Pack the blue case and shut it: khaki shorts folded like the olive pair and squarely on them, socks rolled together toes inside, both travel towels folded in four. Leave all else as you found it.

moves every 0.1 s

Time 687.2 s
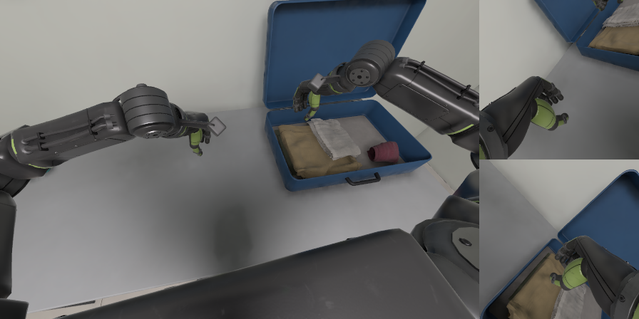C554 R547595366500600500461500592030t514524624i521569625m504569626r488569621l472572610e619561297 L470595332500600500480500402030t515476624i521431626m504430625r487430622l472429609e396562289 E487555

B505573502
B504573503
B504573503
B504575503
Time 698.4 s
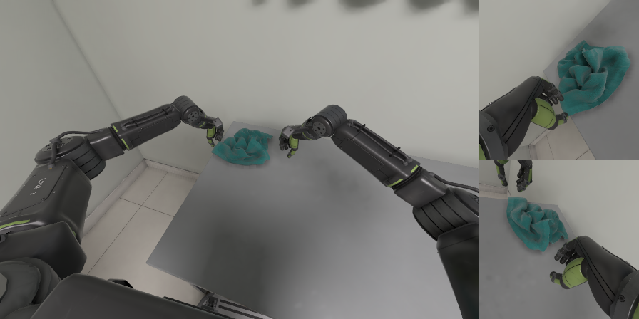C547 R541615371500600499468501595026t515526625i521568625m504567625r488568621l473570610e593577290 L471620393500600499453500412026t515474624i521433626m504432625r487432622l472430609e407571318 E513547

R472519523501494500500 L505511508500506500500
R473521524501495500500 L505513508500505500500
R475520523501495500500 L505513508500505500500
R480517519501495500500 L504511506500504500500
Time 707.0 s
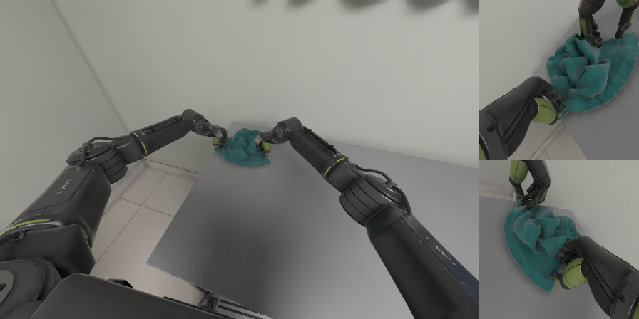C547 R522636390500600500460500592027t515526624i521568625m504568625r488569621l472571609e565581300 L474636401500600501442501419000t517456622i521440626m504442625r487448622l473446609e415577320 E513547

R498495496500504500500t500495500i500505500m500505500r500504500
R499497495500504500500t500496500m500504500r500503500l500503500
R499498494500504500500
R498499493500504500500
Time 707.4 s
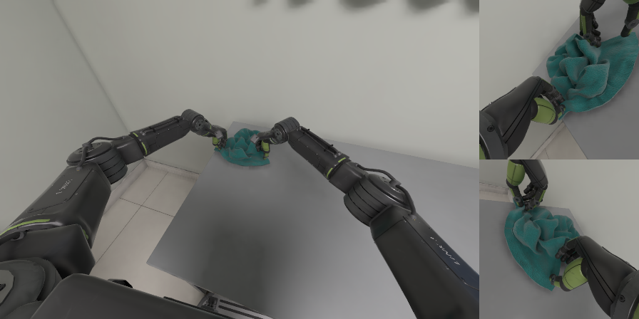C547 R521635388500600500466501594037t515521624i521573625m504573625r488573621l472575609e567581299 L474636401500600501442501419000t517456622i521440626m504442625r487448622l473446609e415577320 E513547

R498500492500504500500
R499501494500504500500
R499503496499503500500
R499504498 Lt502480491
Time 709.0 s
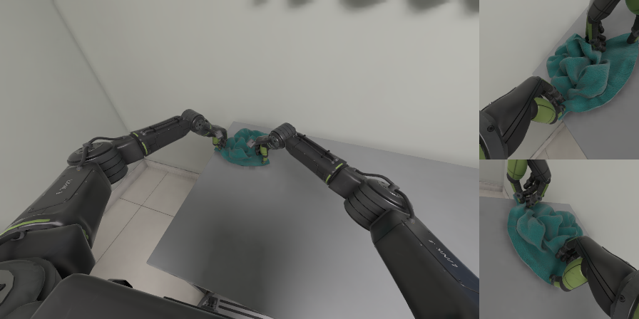C547 R521639386500600499471501596037t515521624i521573625m504574625r488573621l472575609e567583299 L474636401500600501442501419000t517457622i522441626m503443625r487449622l472447609e416577321 E513547

R500503499
R501503499m501500500
R501503499
Li498517493
Ri500501501
R501504499i500502501
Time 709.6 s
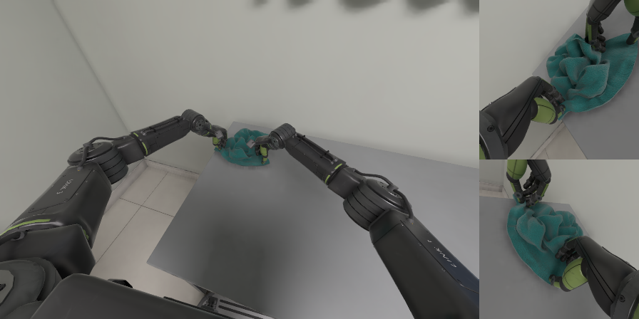C546 R521639387500600500471500596037t515520624i521572625m505573625r488573621l472575609e567583299 L474636401500600501442501419000t516456622i521440626m503443625r487449622l472447609e416577321 E513547

Rt501500500
Rm500501501
hold
Rt500501500i499503500m499501501
hold
Ri499504500m499502501
R501504498i500503500
Rm500502501
R501504498500500500500
R501504498501500500500t501502500m500502501
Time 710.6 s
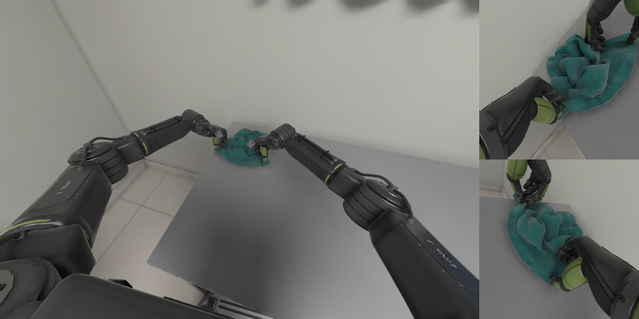C546 R521639387500600500471500596038t515520624i520574625m504573625r488573621l472575609e567584299 L475636401500600501442501419000t516456622i521440626m503443625r487449622l472447609e416577321 E513547

R501504498501500500500i501502501
R501504498501500501500m500503501
R501504498501500501500t501502501
R501504498501500500500t501505500i500498500m500499500r500494500l500494500
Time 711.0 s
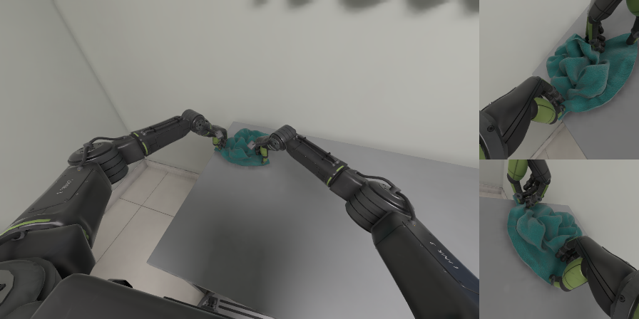C546 R521639387499600502471498596039t515520624i521575626m504574626r488573621l472575609e568584298 L474636401500600501442501419000t516456622i521440626m503443625r487449622l472447609e416577321 E513547

Rt501512498i500493499m500496499
Rt501518496i499489498m500493499r500495500l500495500
Rt501512497i500493498r500497500l500497500
R500503499t500505499i500496499m500496500r500497500l500497500
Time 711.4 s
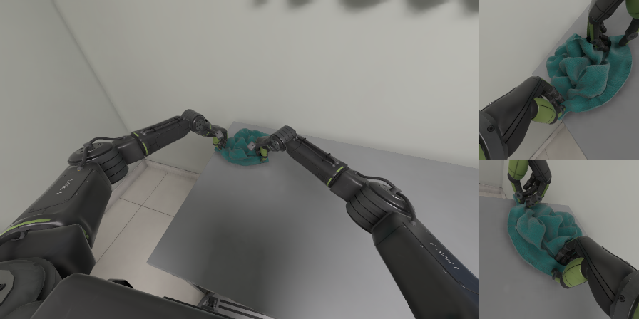C546 R521640387500600503471497596017t516535622i521566624m504568624r488567621l472569609e569585298 L475636401500600501442501419000t516457622i521441626m503443625r487449622l472447609e416577321 E513547

Rt500498501i500499500r500496500l500496500
Rt500496502i500501501
R501503498t500496502
R501504498t500496502r500498500l501498500
Rt499496501
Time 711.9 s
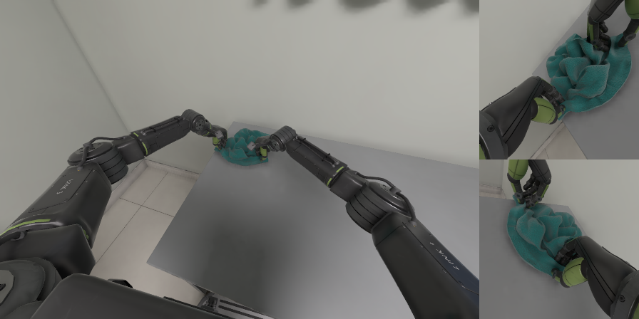C547 R521640387500600503471497596017t516534623i521565625m504566624r488563621l472565609e569585298 L475636401500600501442501419000t516456622i521440626m503443625r487449622l472447609e416577321 E513547

Rt499495501l500499500
Rt499493501i500502501m500501501r500503500l500503500
Rt499492502i500503501m500502501r500506500l500506500
Rt499492502r500507500l500507500
Ri500501501m500501501r500503500l500503500
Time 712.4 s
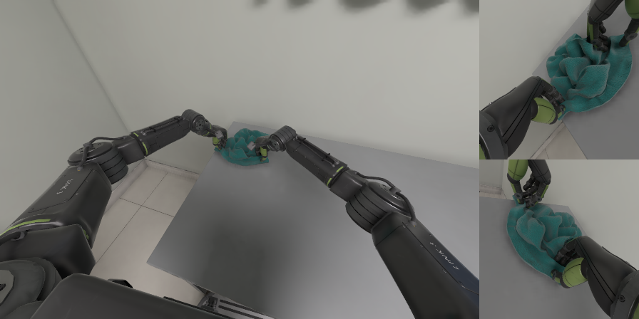C546 R521640387500600503471497596020t515531623i521567625m504566625r488568621l472570609e568585298 L475636401500600501442501419000t516456622i521440626m503443625r487449622l472447609e416577321 E513547

Rt500493501i500501500
Rt500500501i500499499r500493500l500493500
Rt500505499i500496499m500499500
Rt501510498i500494499m500498499
R501504498t501511497i500494499m500497499
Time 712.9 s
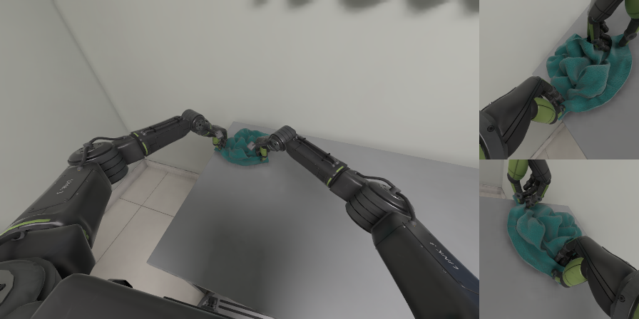C546 R521640387500600503471497596015t515535623i521563624m504566625r488562621l472564609e568585298 L474636401500600501442501419000t516456622i521440626m503443625r487449622l472447609e416577321 E513547

Rt502514495i500493498m500496499
Rt501511496i500494498m500496499r500499500l500499500
R501503498t501514494i500491497m500495499
R501504498r500498500l500498500
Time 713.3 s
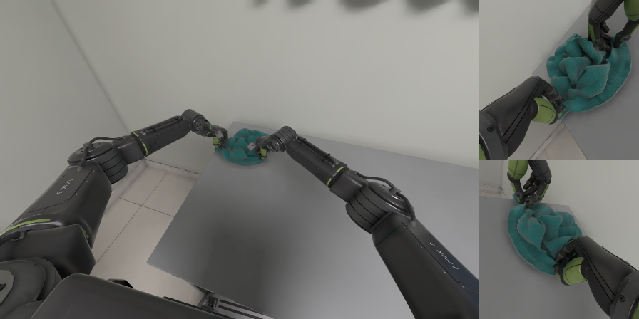C547 R521640387500600503471497596003t517543620i521560624m504562623r488561621l472563609e569585298 L475636401500600501442501419000t516457622i521441626m503443625r487449622l472447609e416577321 E513547

Rt501510496i499492498
Rt500508497i499493498
Rt501512495i499490497m501496499r500499500l500499500
R501504498r500499500l500499500
R501505498t501514494i500489497m500495499l500499500
Rt501515493
Rt501516493i500488496m500495499r500499500l500499500
hold
R501504497i499488496r500499500l500499500
Rt501517492m500495498r500499500l500499500
Ri499487495m500494498
Rl500499500
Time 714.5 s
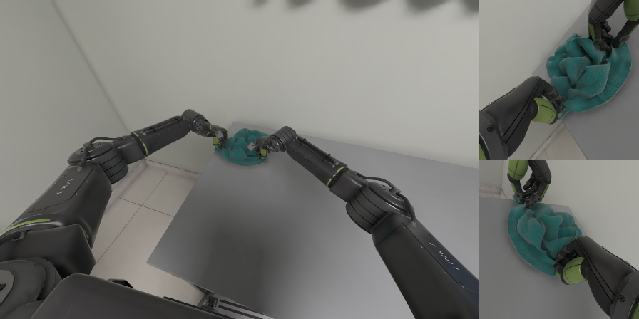C546 R521640387500600504471496596001t516544621i521560624m503560624r488557621l472558609e569585298 L475636401500600501442501419000t516456622i521440626m503443625r487449622l472447609e416577321 E513547

hold
Rm501494498
R501505498
Rr500499500
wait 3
R502497497499501500500 L499496497
R504488495499503500500 L499488495500499501500
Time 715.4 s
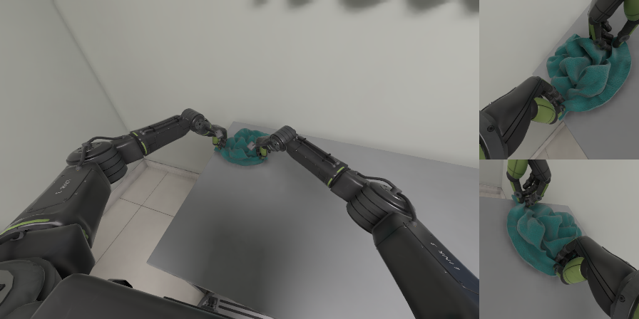C547 R521639386500600503472497596000t516544621i521560624m504559624r488556621l472558609e569585297 L474635400500600500442500419000t516456622i521440626m503443625r487449622l472447609e415577320 E513547

R505476494500504500500 L499477494501499500500
R506465492500504499500i500486495 L500467492
R507461491499504499500 L500461491502499500500
R508462491500504499500t502518492 L501462491502499500500
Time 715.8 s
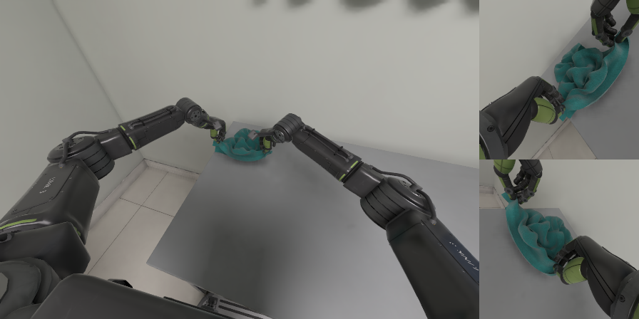C547 R524625383501600503478498598000t517544621i522559625m504559624r488556621l472558609e575581297 L474622397500600503443502418000t516456622i521440626m503443625r487449622l472447609e410572319 E513547

R509465490501504500500 L502464492503499499500
R510466490503504500500m500494498l500499500 L503466491504499498500
R511466488504504499500e518487497 L505466489504499499500
R512465487505504499500r499499500 L507465488504499499500e493486499
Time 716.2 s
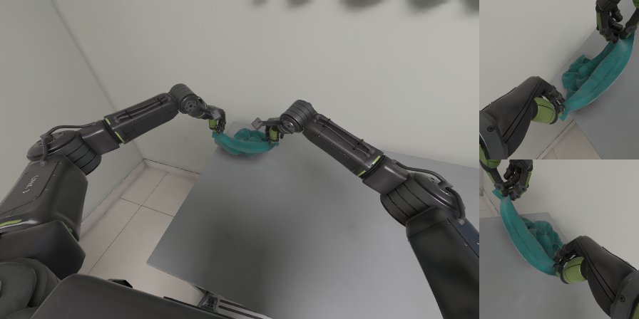C547 R528610379502600508484492598000t517545621i522560625m504559625r488556621l472557609e582576296 L475607393502600508444508417000t516456622i521440626m503443625r487449622l472447609e405567318 E513547

R513467486505504499500i498485495m501493497 L509466488505499498500
R513467486504503499500t501518491 L510467487505499498500
R513467485504503499500l501499500 L511467486504499499500
R514468485504504499500t502519491 L511467487504498499500
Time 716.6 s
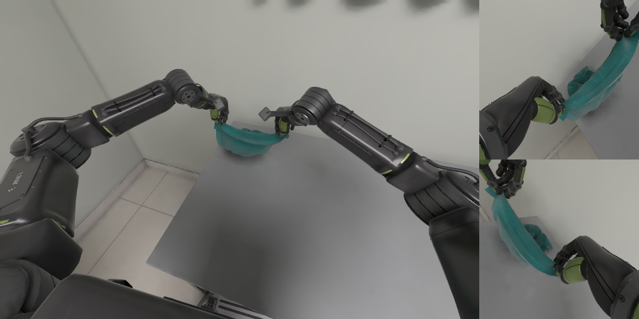C547 R533596374504599515490486598000t516544621i520560625m504559625r487555621l472557609e590571294 L480593388504599515446515417000t516456622i521440626m503443625r487449622l472447609e403562317 E513547

R514469485505504499500m500493497 L512468487504499499500
R514468485505503499500i500485494 L512467487505499498500
R513468485504503499500r500499500e512485495 L511467487505499498500
R513467486504503499500e513483494 L510467487505499499500
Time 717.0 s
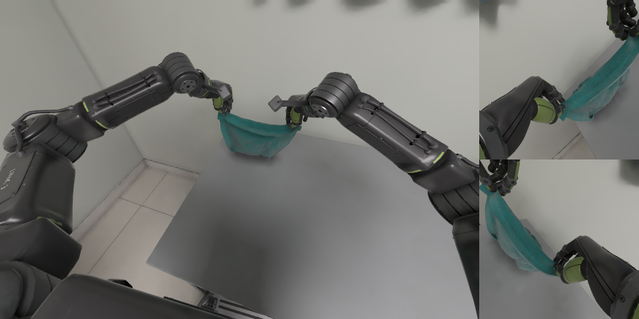C547 R538584369506598521494480598000t516545621i521560625m504559625r487554621l473556609e596566291 L483581384506597522448522417000t516456622i521440626m503443625r487449622l472447609e403558318 E513547

R513466486505502499500 L511467487505500499500
R513467486505501499500 L511467487505500499500
R512468486505500498500 L510468487505500498500
R512467486506499498500 L511468487505500498500e504486502
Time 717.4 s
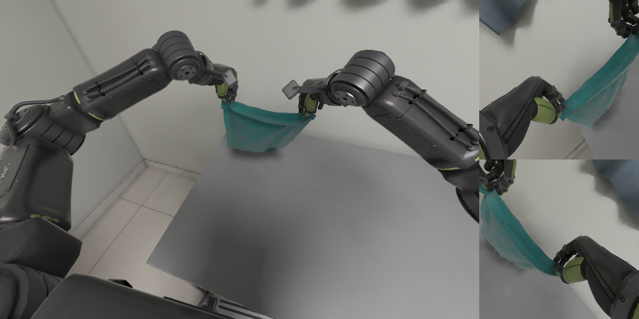C547 R544569363508595529495471596000t516545621i521560625m504559625r487554621l473556609e601560288 L488565379508595530449530419000t516456622i521440626m503443625r487449622l472447609e404554319 E513547

R512467486506500498500 L511467487505500499500
R512467486505500498500 L511467486505500499500
R511467486505500499500 L511468487506500498500
R512467486505500499500i499484494 L511468487506500498500
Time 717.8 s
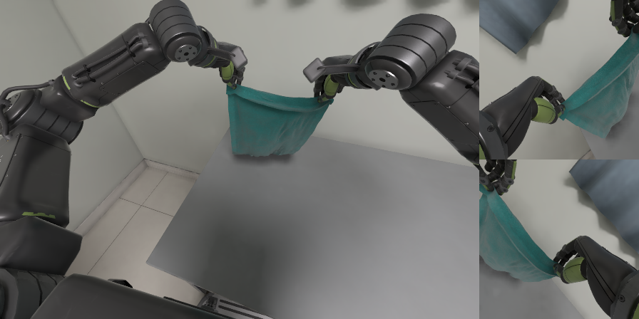C547 R549556359510593536495464593000t516545621i521560625m504559625r487554621l473556609e605555285 L493553374510592537450537422000t516456622i521440626m503443625r487449622l472447609e407547320 E513547

R512467487505500498500 L511468487505500499500
R511468487505500498500e509485491 L511469487505500499500
R509474489505500499500 L510475489504500499500
R506481491503500499500 L507481492503500499500
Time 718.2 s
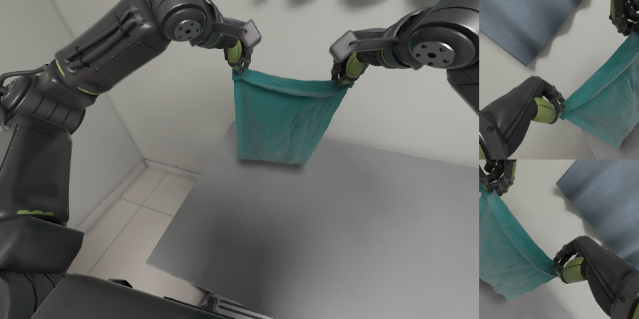C547 R554543354512589543494457590000t516545621i521560626m504559625r487554621l473556609e608549282 L497541370511589543451543424000t516456622i521440626m503443625r487449622l472447609e411542322 E513547

R503490495 L503490496
R501496498501500500500
L499499499
hold
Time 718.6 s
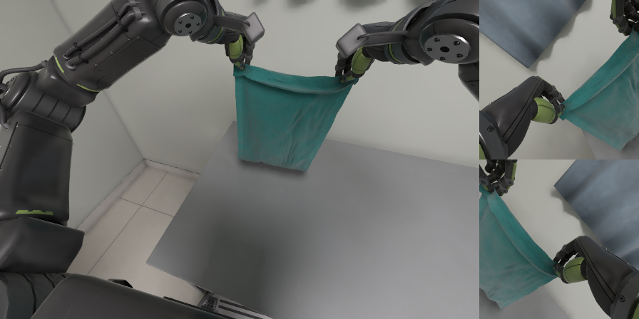C547 R554541353512589544493456590000t516545621i521560626m504559625r487554621l473556609e609548281 L498538369512589544451544425000t516456622i521440626m503443625r487449622l472447609e412541322 E513547

hold
hold
L500499499
hold
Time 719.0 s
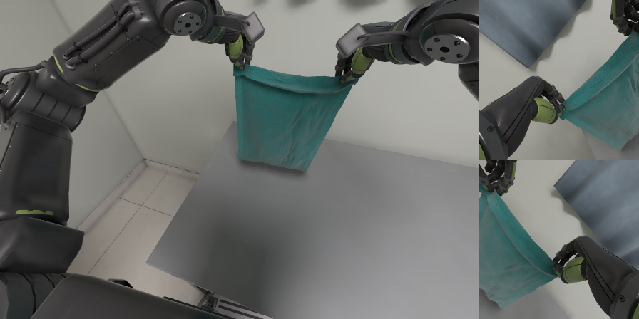C547 R554541353512589544493456590000t516545621i521560626m504559625r487554621l473556609e609548281 L498538369512589544451544425000t516456622i521440626m503443625r487449622l472447609e412541322 E513547

hold
R500495499e499496501 L500496499e499496499
R500489499e499489501 L500489499e499489499
R499481499e499483501 L499480499e500483500
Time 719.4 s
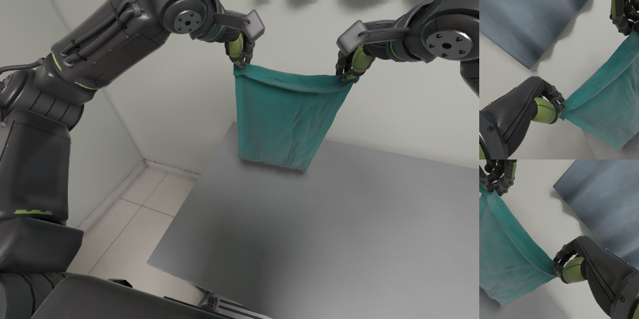C547 R554540353512589544494456590000t516545621i521560626m504559625r487554621l473556609e609548281 L498538369512589544451544425000t516456622i521440626m503443625r487449622l472447609e412541321 E513547

R499474499e498478502 L500474498e501479501
R500473499e499477501 L500474499e501478500
R500479498e500481500 L500479499e500481500
R500482498e500483500 L500482498e500483500
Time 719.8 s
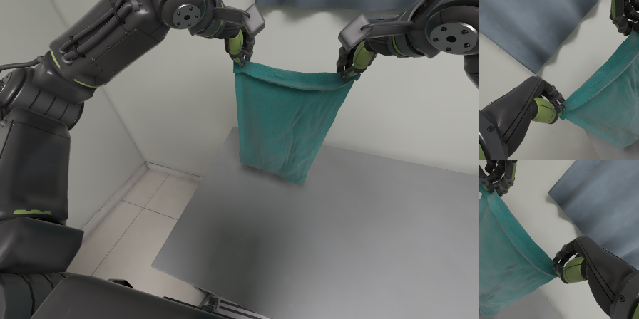C547 R554539353512589544493456590000t516545621i521560626m504559625r487554621l473556609e609548281 L498537369512589544451544425000t516456622i521440626m503443625r487449622l472447609e412540321 E513547

R500482499e500483500 L500482498501500500500e500484500
R500483499e500484501 L499483499e500485500
R500483498e500484501 L499482499e500484501
R499480498e500480500 L500479499e500480500
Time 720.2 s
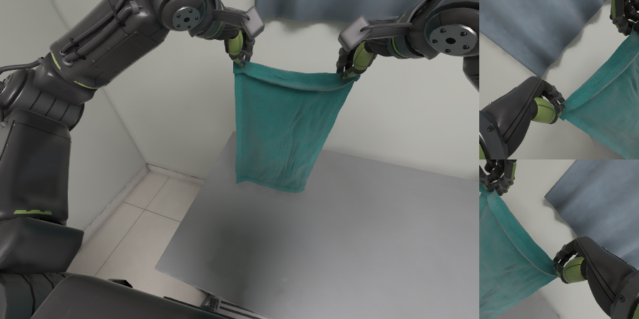C547 R554539353512589544493456590000t516545621i521560626m504559625r487554621l473556609e609547281 L498537369512589545451544425000t516456622i521440626m503443625r487449622l472447609e412540321 E513547

R499480499e500481500 L500481499e500481500
R500485499e500485500 L500485498e499485500
R500492498e501492500 Le499491500
R500498498
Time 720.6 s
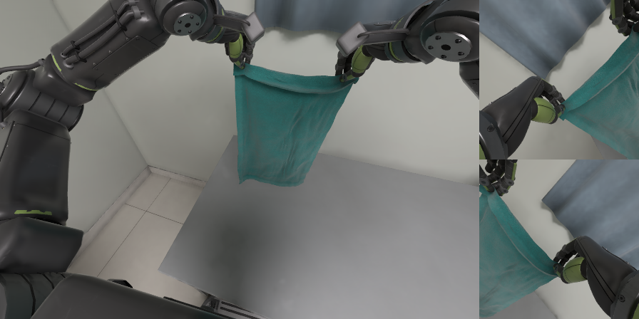C547 R554540353512589544493456590000t516545621i521560626m504559625r487554621l473556609e609548281 L498538369512589545451544425000t516456622i521440626m503443625r487449622l472447609e412540321 E513547

hold
hold
hold
hold
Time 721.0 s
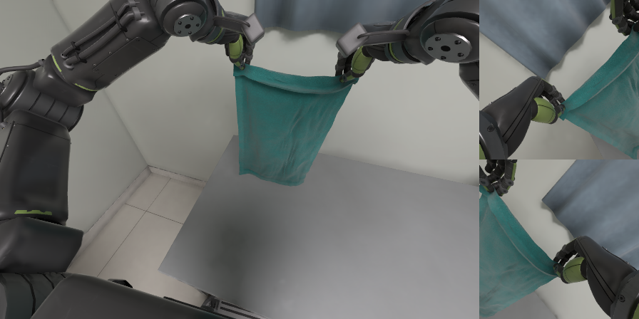C547 R554540353512589544493456590000t516545621i521560626m504559625r487554621l473556609e609548281 L498538369512589545451544425000t516456622i521440626m503443625r487449622l472447609e411540321 E513547

hold
hold
hold
hold
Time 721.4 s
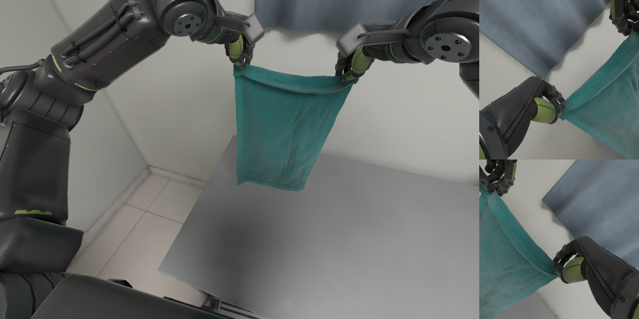C547 R554540353512589544493456590000t516545621i521560626m504559625r487554621l473556609e609548281 L498538369512589545451544425000t516456622i521440626m503443625r487449622l472447609e411540321 E513547

E497496
E480481
E458462
E445452
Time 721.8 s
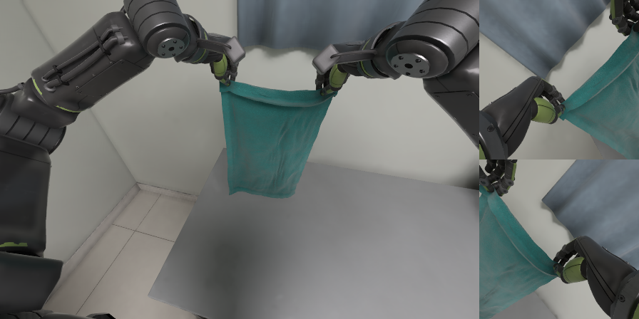C543 R546541356509589545487456589000t516545621i521560626m504559625r487554621l473556609e606549287 L489539368509589546456544422000t516456622i521440626m503443625r487449622l472447609e406541314 E509543

E454460
hold
hold
hold
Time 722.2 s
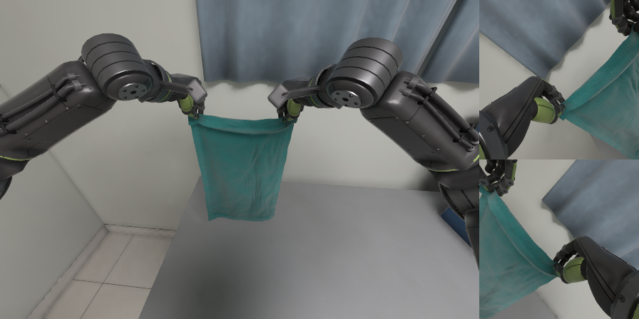C535 R526544361502589546474456586000t516545621i521560626m504559625r487554621l473556609e596551303 L468542364501589546469544416000t516456622i521440626m503443625r487449622l472447609e394543298 E500535

hold
hold
hold
hold
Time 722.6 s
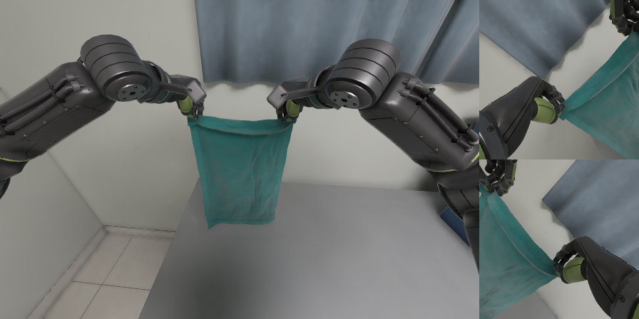C535 R526544361502589546473456586000t516545621i521560626m504559625r487554621l473556609e596551303 L468542364501589546469544416000t516456622i521440626m503443625r487449622l472447609e394543298 E500535

hold
hold
hold
hold
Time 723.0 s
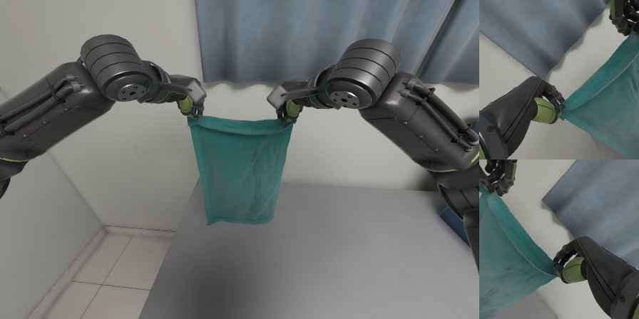C535 R526544361502589546473456586000t516545621i521560626m504559625r487554621l473556609e596551303 L468542364501589546469544416000t516456622i521440626m503443625r487449622l472447609e394543298 E500535

hold
hold
hold
hold
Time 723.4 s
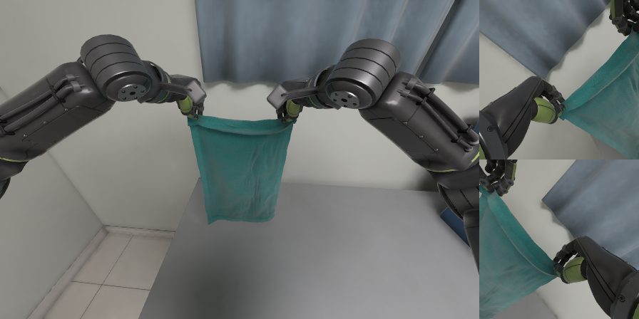C535 R526544361502589546473456586000t516545621i521560626m504559625r487554621l473556609e596551303 L468542364501589546469544416000t516456622i521440626m503443625r487449622l472447609e394543298 E500535

Rl500499500
hold
hold
hold
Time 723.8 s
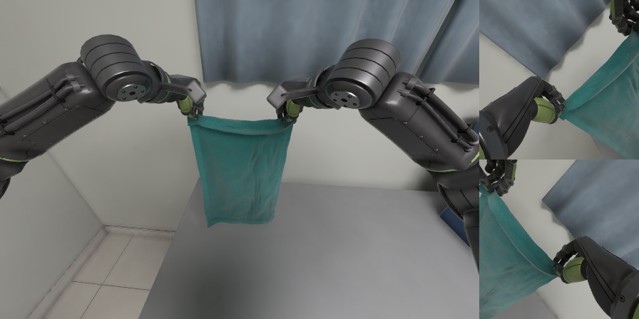C535 R526544361502589546473456586000t516545621i521560626m504559625r487554621l473555609e596551303 L468542364501589546469544416000t516456622i521440626m503443625r487449622l472447609e394543298 E500535

hold
hold
hold
hold
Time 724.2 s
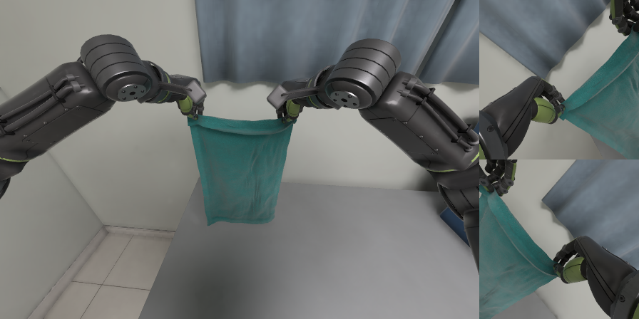C535 R526544361502589546473456586000t516545621i521560626m504559625r487554621l473555609e596551303 L468542364501589546469544416000t516456622i521440626m503443625r487449622l472447609e394543298 E500535

hold
hold
hold
hold
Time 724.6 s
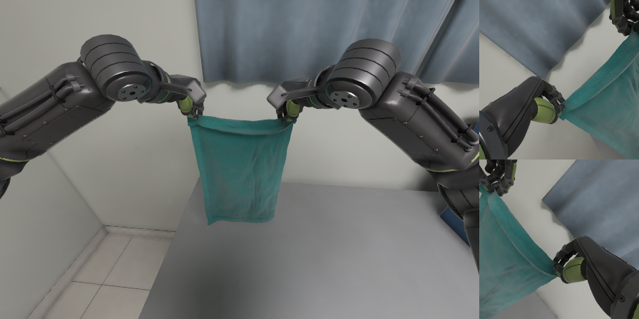C535 R526544361502589546473456586000t516545621i521560626m504559625r487554621l473555609e596551303 L468542364501589546469544416000t516456622i521440626m503443625r487449622l472447609e394543298 E500535

hold
hold
hold
hold
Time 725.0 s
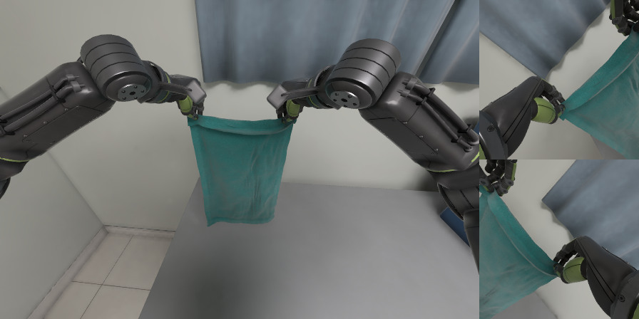C535 R526544361502589546473456586000t516545621i521560626m504559625r487554621l473555609e596551303 L468542364501589546469544416000t516456622i521440626m503443625r487449622l472447609e394543298 E500535

hold
hold
hold
B499498500
B496492499
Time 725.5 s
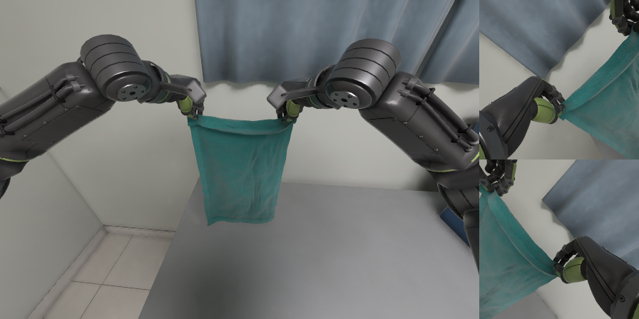C535 R526544361502589546473456586000t517545621i521560626m504559625r487554621l473555609e596551303 L468542364502589546469544416000t516456622i521440626m503443625r487449622l472447609e394543297 E500535

B492483499
B488474498
B485467498
B481459497
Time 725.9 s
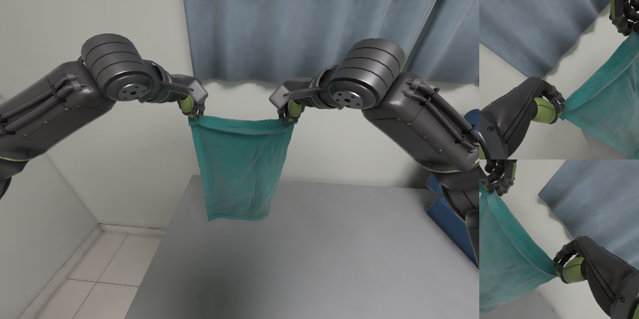C535 R527544361502589546473456586000t517545621i521560626m504559625r487554621l473555609e595551303 L469542363502589546469544416000t516456622i521440626m503443625r487449622l472447609e393543298 E500535

B478453496
B475448496
B474445496
B472441496
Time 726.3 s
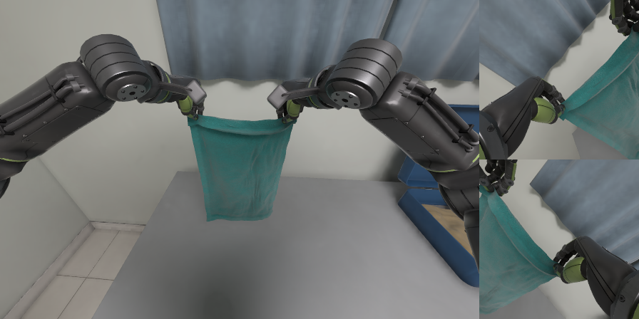C535 R526544361502589546473456586000t516545621i521560626m504559625r487554621l473555609e593551304 L468542363501589546469544416000t516456622i521440626m503443625r487449622l472447609e391543299 E500535

B471439495
B471437495
B471437495
B471438496
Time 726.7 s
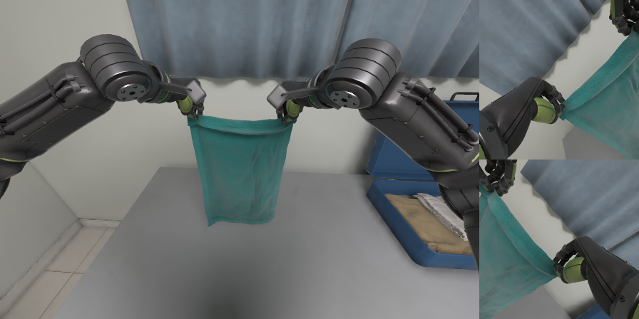C535 R526544361502589546473456586000t516545621i521560626m504559625r487554621l473555609e592551305 L468542364501589546469544416000t516456622i521440626m503443625r487449622l472447609e390543299 E500535

B472441496
L497499499 B473444496
B476449496
B478454496
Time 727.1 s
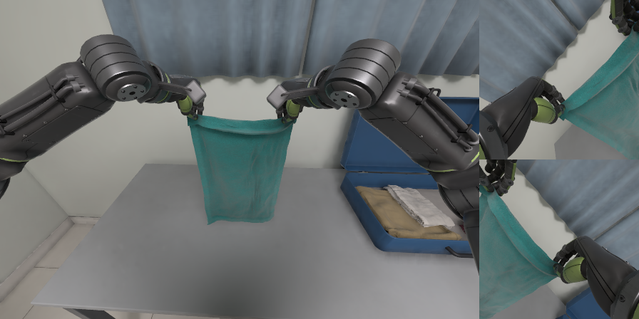C535 R526544361502589546474456586000t516545621i521560626m504559625r487554621l473555609e592551305 L467541364501589546469544416000t516456622i521440626m503443625r487449622l472447609e391543299 E500535

B481460497
B485467498
B489475498
B492483498
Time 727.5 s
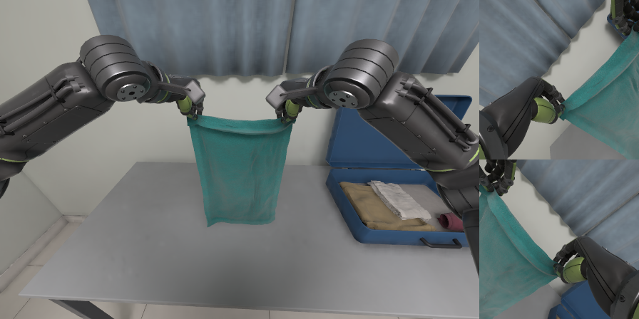C535 R525544361502589546474456586000t516545621i521560626m504559625r487554621l473555609e594551304 L467541364501589546469544416000t516456622i521440626m503443625r487449622l472447609e392543298 E500535

B496491499
hold
hold
hold
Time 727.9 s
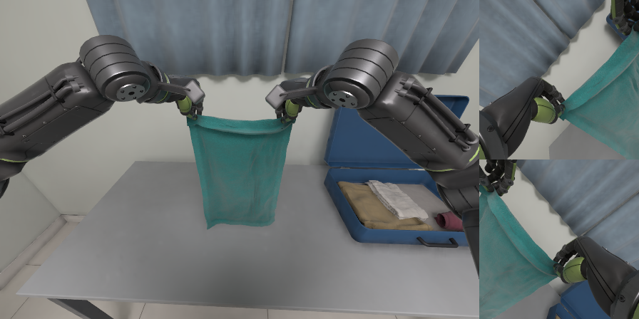C535 R526544361502589546473456586000t516545621i521560626m504559625r487554621l473555609e595551303 L467542364501589546469544416000t516456622i521440626m503443625r487449622l472447609e394543297 E500535

hold
hold
hold
hold
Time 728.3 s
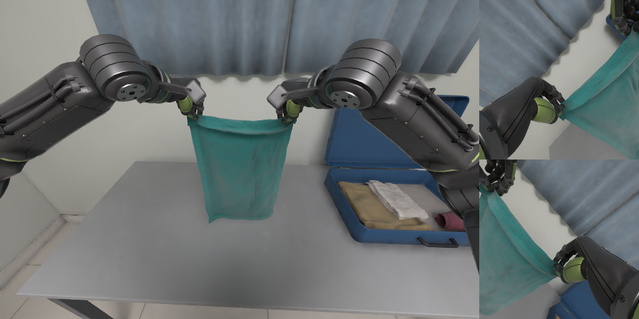C535 R526544361502589546473456586000t516545621i521560626m504559625r487554621l473555609e595551303 L468541364501589546469544416000t516456622i521440626m503443625r487449622l472447609e394543298 E500535

hold
hold
R499499499
hold
